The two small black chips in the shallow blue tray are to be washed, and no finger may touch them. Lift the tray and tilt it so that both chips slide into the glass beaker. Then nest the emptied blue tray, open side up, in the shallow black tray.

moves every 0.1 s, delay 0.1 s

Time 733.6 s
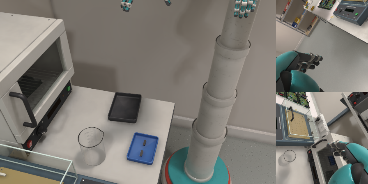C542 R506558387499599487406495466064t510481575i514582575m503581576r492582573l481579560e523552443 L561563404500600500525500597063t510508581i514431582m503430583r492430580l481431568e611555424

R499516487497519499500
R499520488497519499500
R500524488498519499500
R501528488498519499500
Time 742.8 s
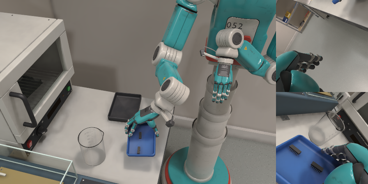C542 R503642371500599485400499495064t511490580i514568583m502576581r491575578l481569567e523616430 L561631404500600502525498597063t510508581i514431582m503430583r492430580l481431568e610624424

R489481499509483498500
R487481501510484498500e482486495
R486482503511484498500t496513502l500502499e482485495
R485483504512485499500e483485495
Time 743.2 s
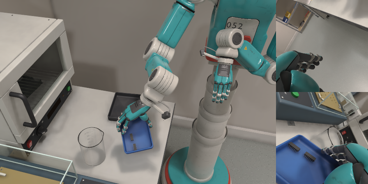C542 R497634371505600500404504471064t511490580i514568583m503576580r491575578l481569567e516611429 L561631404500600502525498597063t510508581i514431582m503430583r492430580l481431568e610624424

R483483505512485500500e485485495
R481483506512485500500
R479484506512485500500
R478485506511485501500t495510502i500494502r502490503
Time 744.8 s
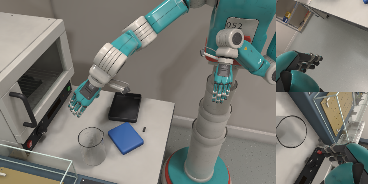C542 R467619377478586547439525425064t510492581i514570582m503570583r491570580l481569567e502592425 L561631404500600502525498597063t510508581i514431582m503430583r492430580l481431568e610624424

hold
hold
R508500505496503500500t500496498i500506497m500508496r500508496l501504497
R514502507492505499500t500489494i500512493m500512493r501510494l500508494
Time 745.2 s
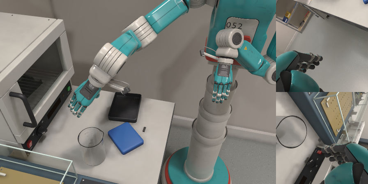C542 R468619378478587545437523425064t510492581i514571581m503571582r491572579l481569567e502593426 L561631404500600502525498597063t510508581i514431582m503430583r492430580l481431568e610624424

R520505510489508498500t498489494
R524509512487510497500t498492495r500506496
R526512513486511497500t500497497l500503497
R526515512485511498500l500503497
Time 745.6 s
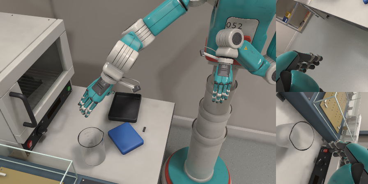C542 R477623382487594531429513431064t509481575i514581575m503582576r492581573l481577562e502600435 L561631404500600502525498597063t510508581i514431582m503430583r492430580l481431568e610624424

R525520512485511498500
R523522512486511497500
R519520510488509498500
R515516508491507499500
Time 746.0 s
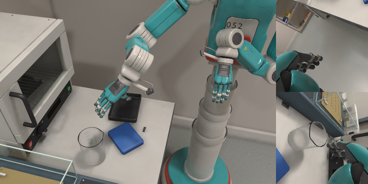C542 R486632386493599513419502441064t510481574i514582575m503582576r492582573l481579559e505608445 L561631404500600502525498597063t510508581i514431582m503430583r492430580l481431568e610624424

R509509505495504499500
R504503502
hold
hold
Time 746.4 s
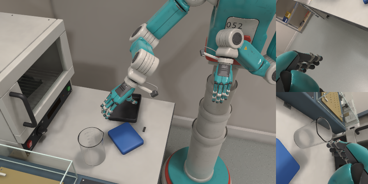C542 R488635387494599509417500444064t510481574i514582575m503582576r492582573l481579559e507610447 L561631404500600502525498597063t510508581i514431582m503430583r492430580l481431568e610624424

R501500501 L501500501
R501505501e503508498 L501505501e499505500
R501513501e507520497 L501513501e499514501
R501520501e510529496 L502521501e500521501
R501524500e511532496 L502526501501500500500e501523500
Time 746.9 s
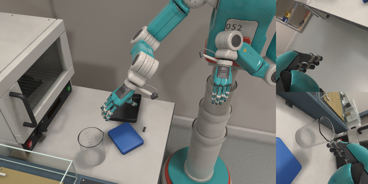C542 R488639387494599509417500444064t510481574i514582575m503582576r492582573l481579559e509617446 L561635404500600502525498597063t510508581i514431582m503430583r492430580l481431568e611629424

R501524500e511531496 L501527500e501523500
R501521501e510529496 L501523500501500500500e499522499
R501513501e508526495 L501515501e496519498
Re507516495
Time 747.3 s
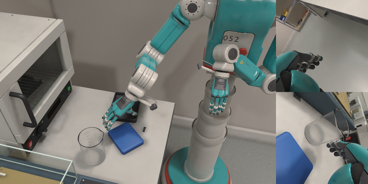C542 R488649387494599509417500444064t510481574i514582575m503582576r492582573l481579559e513629445 L561646404501600504525496597063t510508581i514431582m503430583r492430580l481431568e611638424

hold
hold
hold
hold
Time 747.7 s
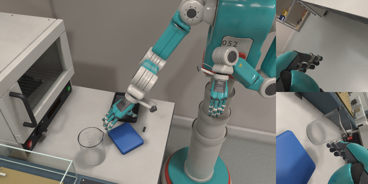C542 R488649387494599509417500444064t510481574i514582575m503582576r492582573l481579560e514631444 L561646404500600504525496597063t510508581i514431582m503430583r492430580l481431568e610639424

R502507501
R502515501
R502518501
R501518501
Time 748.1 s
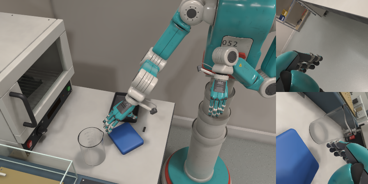C542 R488653387494599509417500444064t510481574i514582575m503582576r492582573l481579560e516632445 L561647404500600504525496597063t510508581i514431582m503430583r492430580l481431568e610639424

R501516501
R501513501
R501510501
R501508501
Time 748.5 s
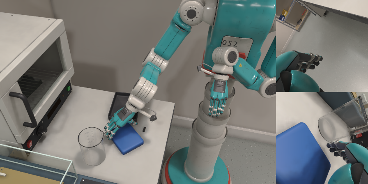C542 R488660387494599509417500444064t510481574i514582575m503582576r492582573l481579560e517633446 L561647404500600504525496597063t510508581i514431582m503430583r492430580l481431568e610639424

R501505500
R501503500
R501501501
R501500501
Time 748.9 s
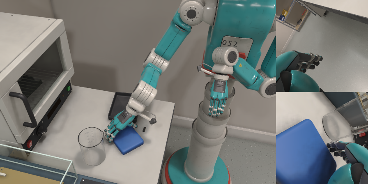C542 R488662386494599509417500444064t510481574i514582575m503582576r492582573l481579560e518633446 L561647404500600504525496597063t510508581i514431582m503430583r492430580l481431568e610639424

hold
hold
R502499500499499501500t500504504i500488507m500488507r500488507l500490508
Rt500509506
Ri500493504m500494504r500494504l500496503
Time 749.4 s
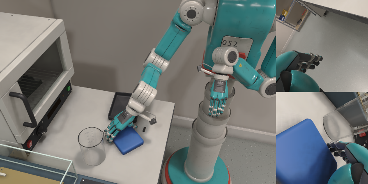C542 R488662386494599508418499443064t510482576i514578578m503577579r492577577l481574564e518633446 L561647404500600504525496597063t510508581i514431582m503430583r492430580l481431568e610639424

Rt500501501i500495502l500496502
Rt500502500i500493502m500499499r500499500
Rt500504501i500492503m500497500r500498501
R501499501t500506502m500495501r500498501
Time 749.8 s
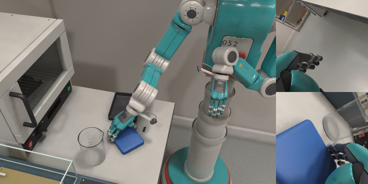C542 R488662386493599508418499443064t510483577i514575579m503574581r491574579l482566569e518633446 L561647404500600504525496597063t510508581i514431582m503430583r492430580l481431568e610639424

R501497501t500511504i500489505m500492503l500498501
R501495501t500511504i500488505m500492502r500497501
R501491501t499511504i500487505r500496501l500498501
R501487501t498513504i499485505
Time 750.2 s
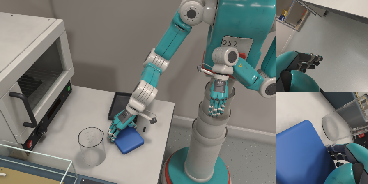C542 R488661386493599508418499443064t511485578i514575580m503572582r491573579l482563570e517633446 L561647404500600504525496597063t510508581i514431582m503430583r492430580l481431568e610639424

R501484501
R501484501
R501490501i500489504r501498501
hold
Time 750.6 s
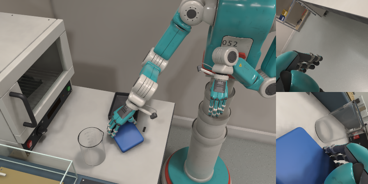C542 R488655386493599508418499443064t511485578i514573581m502572582r491572579l482563570e516632446 L561647404500600504525496597063t510508581i514431582m503430583r492430580l481431568e610639424

Rt497513503m501492501r501496501
R501499500
hold
R501500501
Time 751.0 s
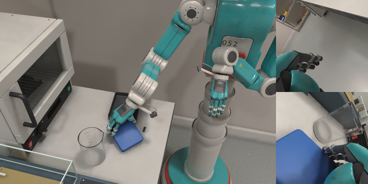C542 R488655386494599508418499443064t510487579i515572581m502573582r492573579l482564570e516632445 L561647404500600504525496597063t510508581i514431582m503430583r492430580l481431568e610639424

R501504501t497511502i499490503m501491501l500498501
R501508501501500499500
R501510501r500494502l499500500
R501510501
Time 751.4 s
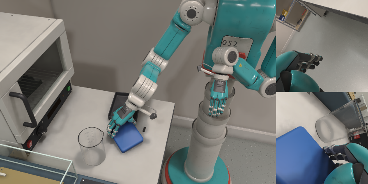C542 R488658386495599509418501443064t509492580i514566583m503568583r492570580l482562571e517632445 L561647404500600504525496597063t510508581i514431582m503430583r492430580l481431568e610639424

R501508501t501510502i500495501m500497500r500498501l500507497
R502509501t502497500i501507498m500504500r500502499l500505498
Rt502495500i501508497r500503499l500504498
R500508501t503495500i501508498l500503498
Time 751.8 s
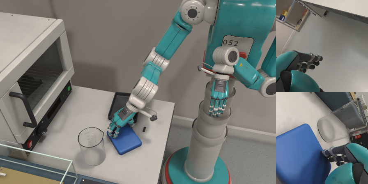C542 R489658386493599508418498443061t508497582i513567583m502569582r492569580l482567569e517633445 L561646404500600503525497597063t510508581i514431582m503430583r492430580l481431568e610639424

Rt503495500i502506498
Rt503497499i502505498m501502502
Rt500499500l500500501
Rm501502503
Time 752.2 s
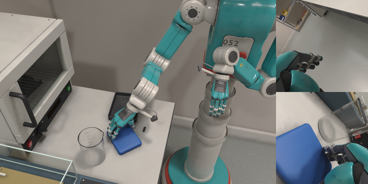C542 R489659386492599508418498443064t511491581i514572581m502568581r492570580l482569567e517633446 L561647404500600504525497597063t510508581i514431582m503430583r492430580l481431568e610639424

R499500500500500500500t499501501i501500500l499500500
Rl500501499
Ri499499500m501503501
Ri499499500
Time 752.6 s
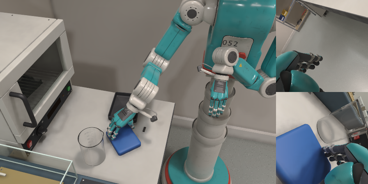C542 R488658386491599507418497443064t510492581i515571582m502573583r492570580l482567569e517633446 L561647404500600504525496597063t510508581i514431582m503430583r492430580l481431568e610639424

Ri499499500m501499501l499502499
Rt500498499i500502499m501502499r500504498l499504497
R501499502t500491496i499512492m501508494r500512493l499511491
R501497502t499489494i499514490m501510492
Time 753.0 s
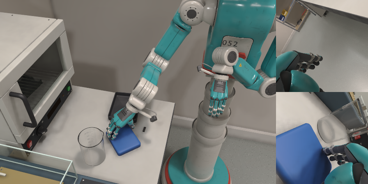C542 R488659386492599507418498443064t510490580i514573581m503576582r492575578l482570566e517633446 L561647404500600504525496597063t510508581i514431582m503430583r492430580l481431568e610639424

R499496502497501497500t499491494i500513489m500509492r500507495
R497496503493503494500i500504497m499502497
R496498504490504492500t500498498i500499501
R496499505490504491500m499498501l499502498
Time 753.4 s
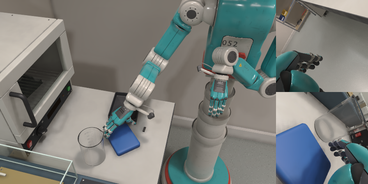C542 R487658387500600499416499446064t509481574i514583573m503583575r492582573l482577561e517633448 L561647404500600504525496597063t510508581i514431582m503430583r492430580l481431568e610639424

R496501505490504491500i500498502
R496501504490504492500
R498501503493503495500
hold
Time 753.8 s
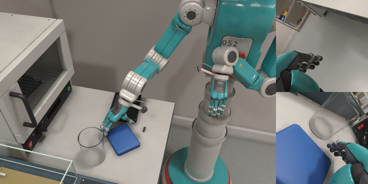C542 R485658388510598486413502451064t510480574i514581575m502582576r492582573l481578561e518633451 L561647404500600504525496597063t510508581i514431582m503430583r492430580l481431568e610639424

hold
hold
R501503499
R501506498
R501506499
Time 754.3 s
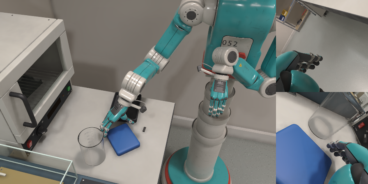C542 R485659387511598486413502451064t510480574i514581575m502582576r492582573l481578561e518634450 L561647404500600504525496597063t510508581i514431582m503430583r492430580l481431568e610639424

R501504500
R501503501
R501502501
hold
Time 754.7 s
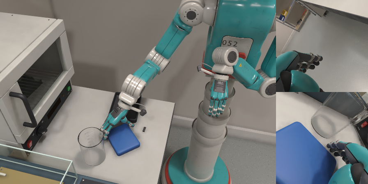C542 R485661387511598486413502451064t510480574i514581575m502582576r492582573l481578561e519634450 L561647404500600504525496597063t510508581i514431582m503430583r492430580l481431568e610639424

hold
hold
R501499501500500501500t500507505i500489507m500488507r500489507l501490508
Rt500512507i500488507
Ri500487506m500487505r500488506l500491506
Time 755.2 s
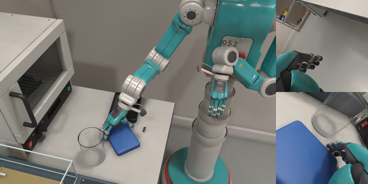C542 R485662387510598486413502451064t510483577i514577578m503577579r492577577l482573565e519634450 L561647404500600504525496597063t510508581i514431582m503430583r492430580l481431568e610639424

Rt500503501i500495502m500499500r500497501
Rt500506502i500493503m500499500r500499500
Rt500515504i500491503m500498500
Rt500520505i500486504m500494501
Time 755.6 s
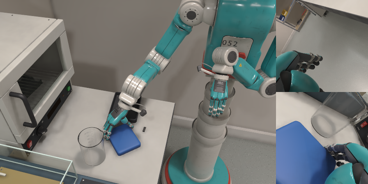C542 R485661387510598486413501451064t511486579i514575580m503573581r492573579l482565569e519634450 L561647404500600504525496597063t510508581i514431582m503430583r492430580l481431568e610639424

Rt499518504i500484504r500498501
Rm500493501
R500498500t498516504i499485504r501496501
R501497501
R501495501
R501492501
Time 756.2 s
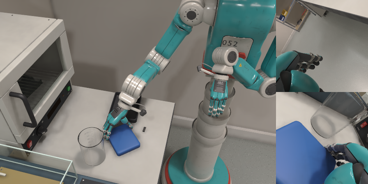C542 R485661387510598486413502451064t510486579i514573580m502573581r492573579l482566569e519634450 L561647404500600504525496597063t510508581i514431582m503430583r492430580l481431568e610639424

R501489500
R501488501t498518504i500487504m501494501r500498501
R501488501
R501489501t501515501i500489501m500491501
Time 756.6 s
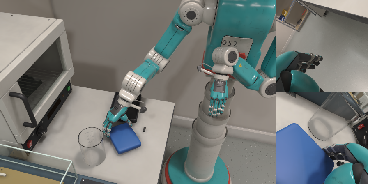C542 R485657387510599486413502451056t509499582i514563584m503568582r492571579l481566569e518633450 L561647404500600504525496597063t510508581i514431582m503430583r492430580l481431568e610639424

R501493501t501494500i500506499m500500501r500497501
hold
hold
R502499500
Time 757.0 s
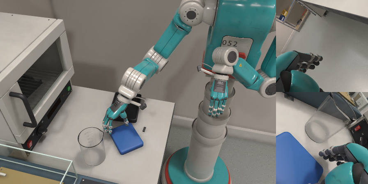C542 R485655387510598486413502451059t509497583i514566583m503566583r492568580l481566569e517633450 L561647404500600504525496597063t510508581i514431582m503430583r492430580l481431568e610639424

hold
hold
R504499497501500501500t501496499i500503499m500503499r500503500l500503498 L499501493498502504500t500498501i500502501m500502500r500502500l500502501
R508498494502501501500t501490496i500513493m500514494r500512494l500511492 L497502484496505507500t500488501i500512501m500512500r500512500l500509504
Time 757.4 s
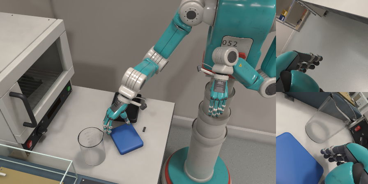C542 R485655387510599486413502451062t509495582i514567583m503567583r492568581l481566569e517633449 L561647404500600503525497597063t510508581i514431582m503430583r492430580l481431568e611639424

R511499490502502501500t499487494i500512493m500513494 L496503477494507510500m500512500r500512500
R512499488503502502500i500509494r500509494 L495503474492508513500t500489500i500511500m500512500r500512500l500507503
R513501487503501502500i500506496 L494502474491509514500t500492499i500507499m500505500r500505500l500508501
R513502488503501502500t501498498l499503498 L494501475491509514500t500497500i500503500m500505500r500505500
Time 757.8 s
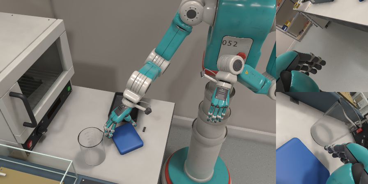C542 R489655382507599490412502453064t509483577i513577578m503580577r492580574l482576562e519634444 L558648394484599495534511593041t510495582i514444583m503444583r492443580l481440572e619639419

R511502490502501501500 L494499477492509514500t500499500m500502500r500504500
R509503493502501501500 L494498479492510515500t500488499i500504500m500504500
R505507497 L495497481491510515500t500498500i500502500m500502500
R502511499i501502498 L496496482491509514500t501485497i500508499m500505499
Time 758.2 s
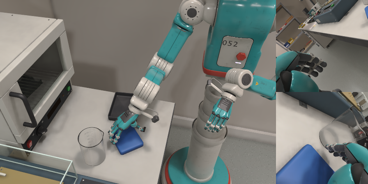C542 R493656378505600493411502454064t510482575i513579577m503580577r492581574l481578560e521634440 L554648383463592487543530585030t510487582i514448583m503447583r492448580l481446572e626637415

R501511501i501502498 L496494484492509514500t500504500i500499500m500501500
R501508501i500502498 L496493486492509514500m500499500
R501506501 L497493488491509515500i500497500
R501504501 L498493490491509515500i500499500
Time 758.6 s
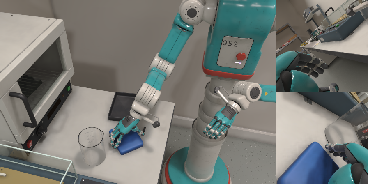C542 R493661378505600493411502454064t510482575i514579577m503580577r492581574l481578560e522634441 L552645376443581482545548575029t510488582i514449583m503449583r492448580l481446572e631635413

R501502501 L499492492492510514500
Ri500502497 L499491494492510514500
Ri501502497 L501490495491509514500
Ri501502496 L502490497491509514500
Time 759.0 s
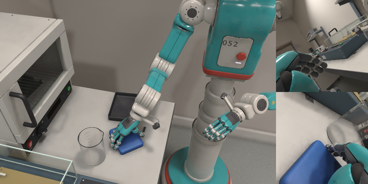C542 R493662378505600493411502454064t510482575i513580577m503580577r492581574l481578560e522634441 L551642373426565483543566562032t510490582i514448583m503448583r492448580l481446572e634633411

Ri501500498 L502490499492509514500
Ri500499500 L503490500492509514500
L505490502491510514500
L506490503491510514500
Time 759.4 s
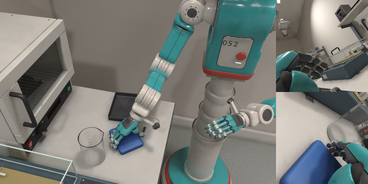C542 R493662378505600493411502454064t510482575i514580575m503580577r492581574l481578560e522634441 L551637372412546486535581547032t510490582i514448583m503448583r492448580l481446572e634633410

L507490505492509514500
L509491506492509515500
L510491507492509515500
L510491509492510514500
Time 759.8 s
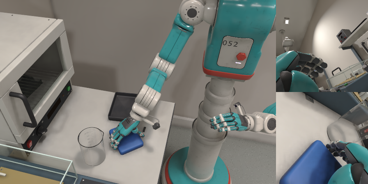C542 R493662378505600493411502454064t510482575i514580576m503580577r492581574l481578560e522634441 L554633374404526494523592532032t510490582i514448583m503448583r492448580l481446572e634633410

L511492510491510514500
L513493511491509514500
L514493511492509514500
L514494512492509514500
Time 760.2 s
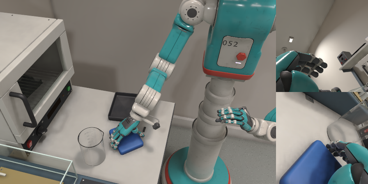C542 R493662378505600493411502454064t510482575i514580576m503580577r492581574l481578560e522634441 L559629378400506506507598518032t510490582i514448583m503448583r492448580l481446572e633633410

L515495513492509514500
L516495514492509514500
L514496512493508511500
L511498510495506508500
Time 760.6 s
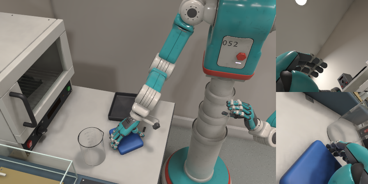C542 R493662378505600493411502454064t510482575i514580576m503580577r492581574l481578560e522634441 L565627383403487519489599507032t510490582i514448583m503448583r492448580l481446572e632633409

L506499506497504505500
hold
hold
hold
